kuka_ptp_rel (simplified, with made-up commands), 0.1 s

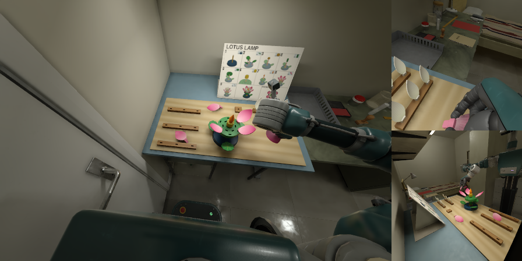R joints 75 62 -87 132 44 -116 163, 452 -272 178, 42 -1 -91, -2 -100 0, 5, tips 15 32 124, 16 59 125, 7 45 63, -10 43 56, -22 42 51. Torso joints 731. Base. Head 7 58. Camera 121 3 618, 53 6 -85, 11 -99 0

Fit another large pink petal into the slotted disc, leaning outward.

PTP_REL {A1 6.30, A2 -2.01, A3 -3.97, A4 -1.28, A5 6.33, A6 -0.07, A7 0.22}
GRIP(0.0)
SET_ring({ring_x 0.1, ring_y -0.1, ring_z 1.1})
